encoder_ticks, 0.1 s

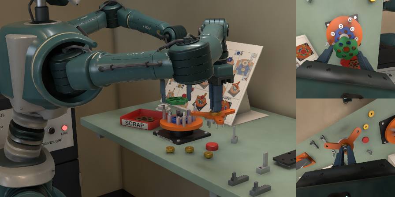R joints 101 51 -92 107 -82 94 -125, 443 -223 174, 1 0 -100, -1 100 0, 11. L joints 106 24 -107 96 -77 79 -35, 458 74 124, 0 1 -100, -97 22 0, 74. Torso joints 390. Base. Camera -191 -1375 554, 34 90 -26, 93 -36 -4
3203,2632,998,3262,1119,3118,627,11,3250,2327,831,3144,1173,2945,1655,74,390,0,0,2048

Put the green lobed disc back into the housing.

3204,2632,999,3263,1121,3119,628,0,3228,2296,828,3117,1157,2927,1662,65,390,0,0,2048
